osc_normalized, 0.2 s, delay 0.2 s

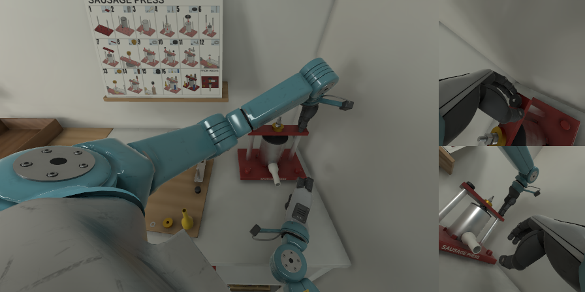R 497 129 85, 77 34 -54, 55 6 83, 40, tips 15 19 124, 21 74 125, 4 74 125. L 662 235 196, 0 0 -100, -93 -37 0, 37, tips 15 -21 124, 24 -73 125, 6 -73 125. Base. Head 47 42. Camera 110 61 553, 50 54 -67, 74 -68 0

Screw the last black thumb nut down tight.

[0.000, 0.000, 0.000, 0.000, 0.000, 0.000, 0.16, 0.000, 0.000, 0.000, 0.000, 0.000, 0.000, 0.000, 0.000, 0.000, -0.003, -0.003, -0.002, 0.000, 0.013, -0.560, 0.83, -0.006, -0.005, 0.001, 0.001, 0.001, 0.001, 0.000, -0.030, 0.002, 0.000, 0.000, 0.000, 0.000, 0.000]
